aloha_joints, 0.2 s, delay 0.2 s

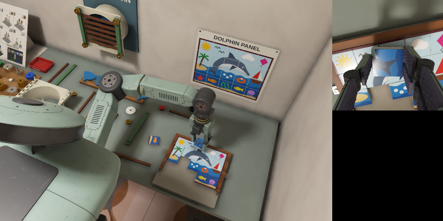R joints -16 104 78 105 73 94 -79, 597 -308 71, 1 -7 -100, -20 -98 7, 44. Torso joints 591. Base. Camera -91 -403 1040, 61 23 -76, 39 -92 4
[-0.285, 1.824, 1.357, 1.826, 1.277, 1.639, -1.383, 0.37, 0.591, 0.000, 0.000, 0.000]

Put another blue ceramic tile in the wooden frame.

[-0.352, 1.726, 1.225, 2.077, 1.287, 1.669, -0.718, 0.32, 0.590, 0.000, 0.000, 0.000]
